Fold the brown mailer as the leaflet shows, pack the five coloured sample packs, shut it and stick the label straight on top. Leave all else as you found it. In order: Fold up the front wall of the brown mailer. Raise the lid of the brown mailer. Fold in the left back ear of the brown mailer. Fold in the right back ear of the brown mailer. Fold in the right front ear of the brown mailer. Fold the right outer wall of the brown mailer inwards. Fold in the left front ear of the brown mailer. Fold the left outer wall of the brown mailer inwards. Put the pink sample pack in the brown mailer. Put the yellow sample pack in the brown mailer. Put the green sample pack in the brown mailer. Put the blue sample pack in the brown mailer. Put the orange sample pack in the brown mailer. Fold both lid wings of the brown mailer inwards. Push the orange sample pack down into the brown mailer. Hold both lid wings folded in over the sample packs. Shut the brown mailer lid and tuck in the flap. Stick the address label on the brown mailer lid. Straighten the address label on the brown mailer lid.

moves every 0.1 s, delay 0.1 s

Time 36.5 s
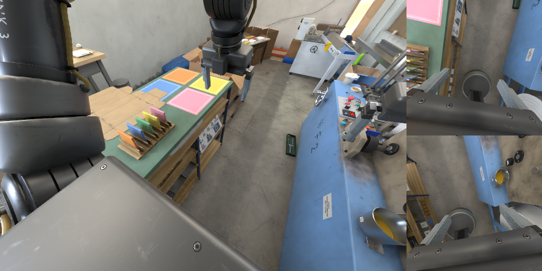C548 R598557293527596504582479447110e602476232 L518557343510598516585500447110e448479328 E533548

B557501505
B563501503
B568501501
B569501501
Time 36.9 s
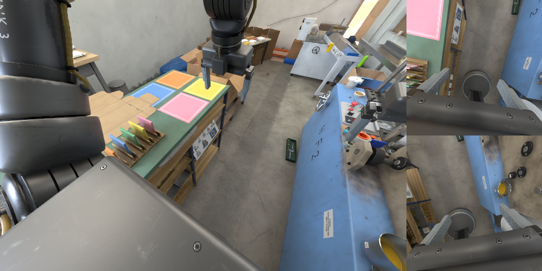C549 R598557292526596504582479447110e601475230 L518557343510598515585500447110e447479326 E533548

B569501500
B566500499
B562500499
B554500500
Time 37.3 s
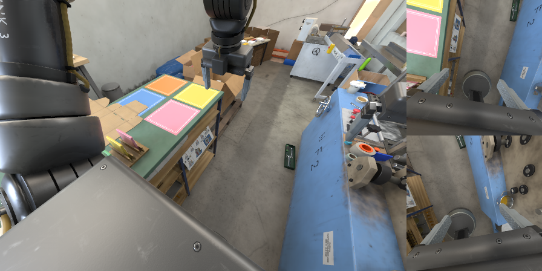C549 R598557292526596503583479447110e601475230 L518557343509598515585500447110e447479325 E533548

B546501501
B534500500
B523500499
B510500499
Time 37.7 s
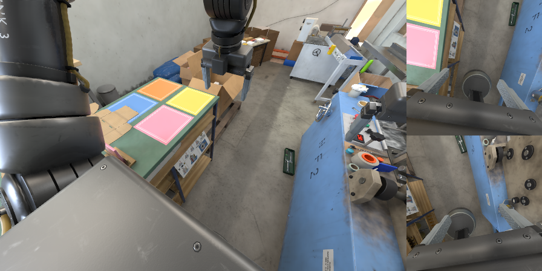C549 R598558292526596503583479447110e601475231 L518557343509598515585500447110e447479326 E533548

B503500503
B501500508
B503500516
B505500524
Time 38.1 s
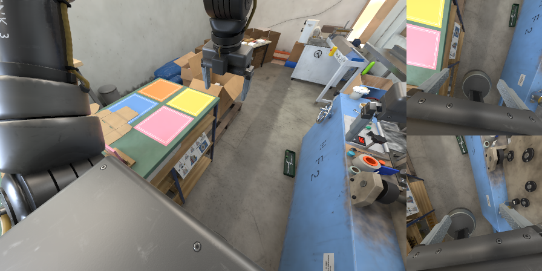C549 R598557293526596504582479447110e603476233 L518557343510598515585500447110e449479329 E533548

B507501531
R500501502 L499501502 B508501539
B509501545
R498499500 B510501551
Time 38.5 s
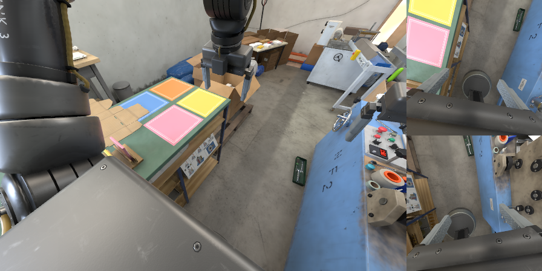C549 R598557292526596503583479447110e602475231 L518557343509598515585500447110e450479328 E533548

B512501558
B513501564
B514501568
R499500501 B515501572
